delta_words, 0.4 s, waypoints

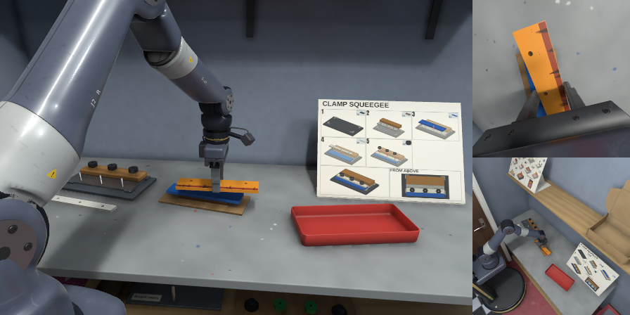R -46 377 734, 0 100 3, -9 3 -100, 50. Base. Camera 458, 0 38 92, 100 -1 0

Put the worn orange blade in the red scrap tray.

R right 143 near 38 ccw 4 close 5 B500500500
